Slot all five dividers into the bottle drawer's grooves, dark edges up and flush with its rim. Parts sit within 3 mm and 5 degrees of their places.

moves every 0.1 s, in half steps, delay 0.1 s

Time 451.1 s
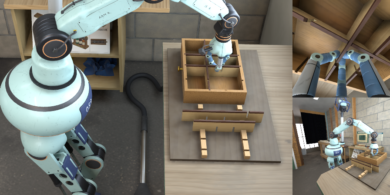C546 R576826613497600502503498600002t500488645i507505644m496505645e509716591

hold
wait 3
Rt500501499
hold
hold
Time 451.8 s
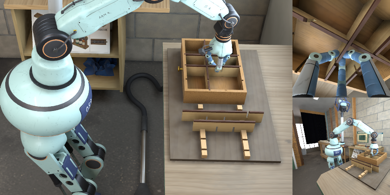C546 R576826614497600502503498600006t500486645i508506644m494506645e509716591

R501484498t500499500i501500500m499500500
R500466496t500495500i505502500m493503500
R498450478t500492501i507503502m490504501
R495446454t500495501i509504502m488504501
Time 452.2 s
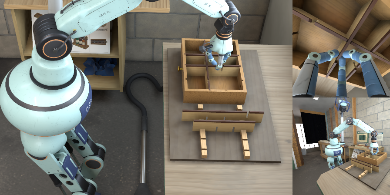C546 R576822613497600502503498600012t500483645i510508644m490508645e508714590

R492460417498500499500t500497501i508502502m490502501
R488482387498498499500i504501501m496501501
R487496375
R488498374498498499500
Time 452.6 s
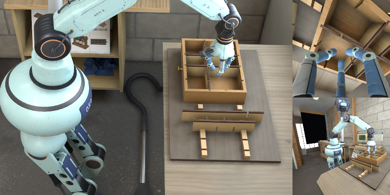C546 R574815593498600501503499600028t500479646i518511646m480511646e505705581

R488500374
R486502377
R489504390498500499500
R490508408
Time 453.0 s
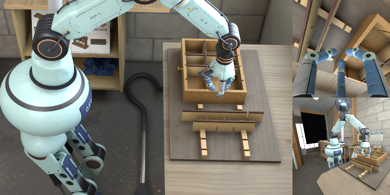C546 R572815567499600501502499600027t500479646i518510646m481511646e503701568

R494514435498498499500
R496516461
R498510483
hold
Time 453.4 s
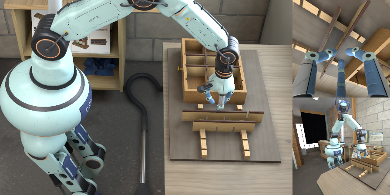C546 R571818554500600501501499600027t500479646i518510646m481511646e503702561

hold
hold
R500512500
R501526498t500503500i498499500m503498500
R501534498t500507497i491495496m510494495
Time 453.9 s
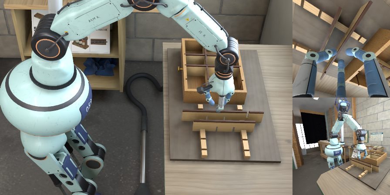C546 R571819554500600500501500600027t500479646i518510646m481511646e503703561

R500534500t500504500i497498500m504498500
R499526502t500503501i498499501m503498501
R499514502i500500502
R500506500t500499500i500500501m500499500
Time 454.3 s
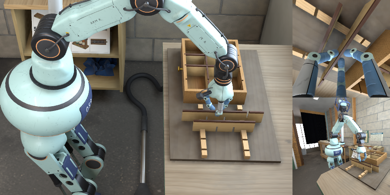C546 R571825554500600500501500600017t500484646i514508646m486508646e505706560

Rt500511495i486492493m514492492
Rt500502500i498499500m501499500
Rt500507497i492495495m509495495
Rt500517490i483489487m517488487
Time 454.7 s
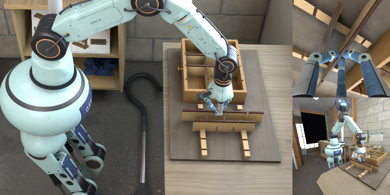C546 R571826554500600500501500600006t500487645i508506644m492506644e506707560

Rt500528480i471482473m530481472
Rt500528480i473482474
Ri472482473m529482472
hold
